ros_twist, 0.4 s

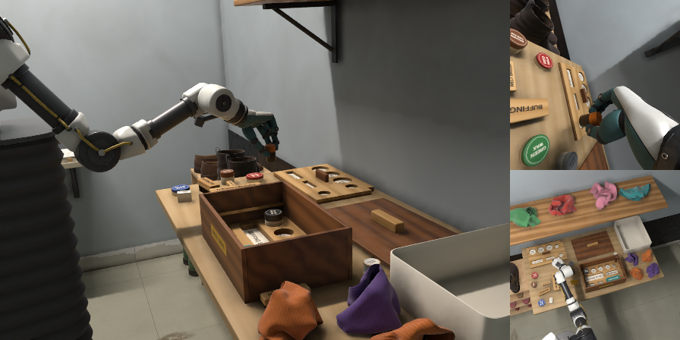R 656 -275 152, 38 -26 -89, 84 50 22, 21, tips 15 29 124, 24 64 125, 6 65 125, -10 42 57, -22 41 52. Base. Camera -69 -1402 476, 49 83 -27, 85 -53 -6

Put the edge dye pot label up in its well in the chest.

twist: {linear: {x: -0.095, y: -0.218, z: 0.001}, angular: {x: 0.01, y: 0.00, z: -0.29}}
gripper: {position: 0.006}
thumb: {thumb_x: 0.000, thumb_y: 0.000, thumb_z: 0.000}
index: {index_x: 0.000, index_y: 0.000, index_z: 0.000}
middle: {middle_x: 0.000, middle_y: 0.000, middle_z: 0.000}
ring: {ring_x: 0.000, ring_y: 0.004, ring_z: -0.001}
little: {little_x: -0.001, little_y: 0.004, little_z: -0.004}
cmd_vel: {linear: {x: 0.000, y: 0.000}, angular: {z: 0.000}}
